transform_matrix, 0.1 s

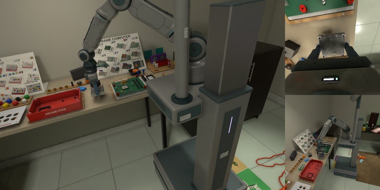R 372 489 65, 0 0 -100, -100 8 0, 79. Base. Camera -582 492 544, 81 -25 -52, -35 -93 -11
matrix: -0.080 -0.997 -0.004 0.372 -0.997 0.080 -0.002 0.489 0.003 0.004 -1.000 0.065; gripper: 0.079
base: 0.000 0.000 0.000

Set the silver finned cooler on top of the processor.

matrix: -0.080 -0.997 -0.004 0.371 -0.997 0.080 -0.001 0.489 0.001 0.004 -1.000 0.092; gripper: 0.069
